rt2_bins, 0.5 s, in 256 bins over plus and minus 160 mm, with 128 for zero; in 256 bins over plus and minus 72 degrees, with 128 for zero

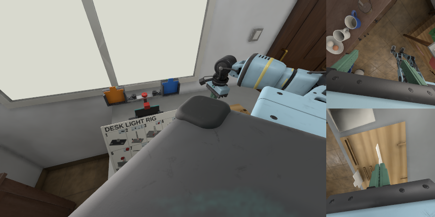R 202 -607 1026, 0 0 -100, 84 -54 0, 1. L 347 478 1214, 0 0 -100, 0 -100 0, 110. Base. Head -49 43. Camera 78 -63 1440, 48 -55 -68, -75 -66 0

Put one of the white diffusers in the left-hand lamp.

0 197 179 166 128 128 128 255 128 128 128 128 128 128 0 128 128 128 128 128
